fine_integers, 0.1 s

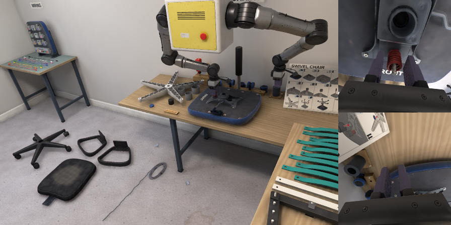R 396 -330 817, -1 0 -100, -100 -2 1, 18. L 263 67 760, 0 0 -100, -100 0 0, 42. Base. Camera -1225 -672 1640, 67 53 -52, 55 -82 -14
39637,-32998,81733,22356,-21986,-42,1774,26260,6664,75986,22146,-22209,-15,4221,0,0,0

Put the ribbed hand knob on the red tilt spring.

39635,-32999,81736,22357,-21985,-42,1774,26260,6665,76486,22142,-22200,-16,4221,-7,18,-1
